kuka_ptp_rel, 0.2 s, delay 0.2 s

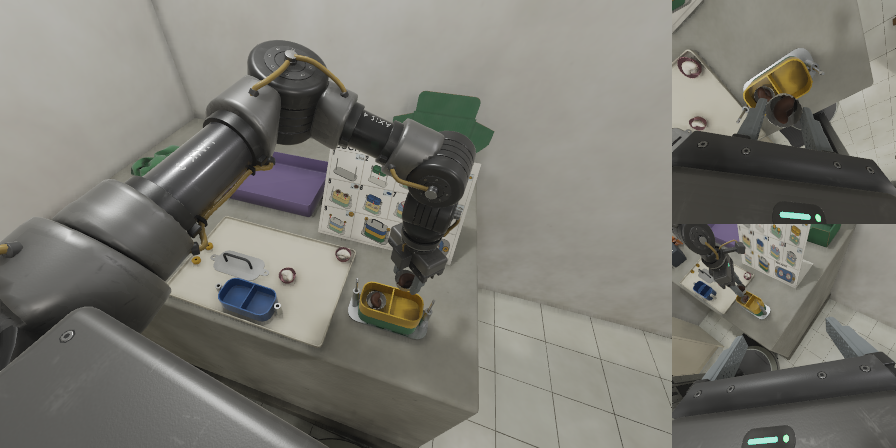R joints 110 81 -79 136 -63 17 -73, 433 -313 426, 45 55 -71, 77 -63 0, 110. L joints 99 5 -110 97 -70 7 -36, 489 41 188, 0 0 -100, -61 -79 0, 47. Torso joints 833. Base. Camera 123 34 709, 62 29 -73, 43 -90 0

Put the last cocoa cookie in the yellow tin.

R: PTP_REL {A1 -0.06, A2 0.30, A3 -0.03, A4 -0.07, A5 0.07, A6 0.14, A7 -0.30}
L: PTP_REL {A1 -2.99, A2 -1.04, A3 -1.59, A4 -2.46, A5 1.48, A6 -2.08, A7 -1.27}
L: GRIP(45.3)
